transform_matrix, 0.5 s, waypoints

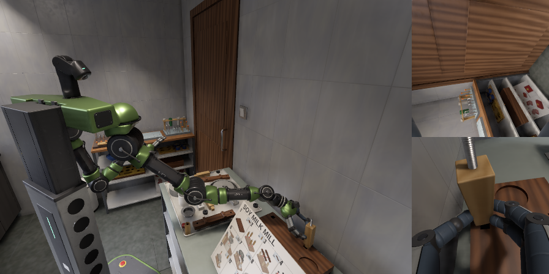R 366 -944 94, -48 -71 -51, -81 58 -5, 21, tips 0 -17 143, 12 22 147, -12 20 146. L 598 57 193, 90 -28 -33, -30 14 -94, 126, tips 0 103 127, 12 -102 129, -12 -102 129. Base. Camera -407 -867 805, 82 45 -36, 48 -88 -1
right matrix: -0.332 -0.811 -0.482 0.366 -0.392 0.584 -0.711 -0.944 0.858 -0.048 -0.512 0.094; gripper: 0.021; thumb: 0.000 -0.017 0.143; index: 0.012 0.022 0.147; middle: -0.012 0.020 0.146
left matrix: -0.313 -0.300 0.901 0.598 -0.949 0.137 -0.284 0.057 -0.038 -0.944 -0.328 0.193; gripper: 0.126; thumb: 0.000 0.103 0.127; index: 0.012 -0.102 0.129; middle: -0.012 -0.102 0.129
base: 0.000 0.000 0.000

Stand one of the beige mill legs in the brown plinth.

right matrix: -0.381 -0.755 -0.534 0.367 -0.386 0.654 -0.650 -0.942 0.840 -0.042 -0.541 0.094; gripper: 0.006; thumb: 0.000 0.009 0.130; index: 0.012 -0.011 0.129; middle: -0.012 -0.007 0.134
left matrix: -0.313 -0.300 0.901 0.598 -0.949 0.136 -0.284 0.057 -0.037 -0.944 -0.328 0.193
